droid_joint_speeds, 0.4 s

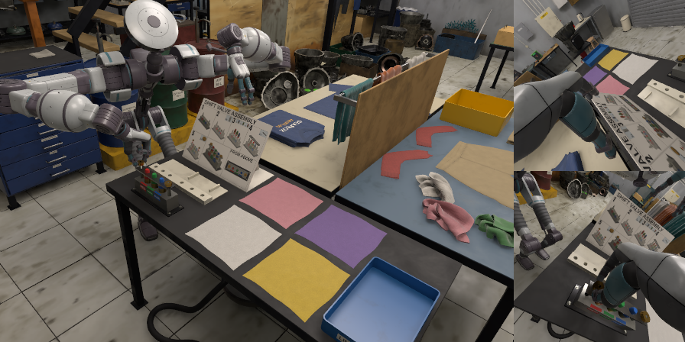R joints 142 63 -103 105 132 -75 -71, 644 -258 149, 0 0 -100, -28 96 0, 10, tips 22 37 153, 24 79 155, 9 55 79. L joints 138 57 -68 124 79 -99 64, 637 193 344, 0 0 -100, -100 0 0, 119, tips 22 14 152, 30 -130 154, 6 -130 154. Torso joints 285. Base. Camera 1962 -606 941, -69 48 -53, 54 84 5

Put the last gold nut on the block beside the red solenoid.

[-0.02, 0.01, 0.00, 0.01, -0.01, 0.01, -0.01, 1.00, 0.003, -0.001, 0.000, 0.000, 0.000, 0.000, 0.000, 0.000, 0.000, 0.00, 0.00, 0.00, 0.00, 0.00, 0.00, 0.00, 0.00, 0.000, 0.000, 0.000, 0.000, 0.000, 0.000, 0.000, 0.000, 0.000, 0.000, 0.000, 0.000, 0.000]
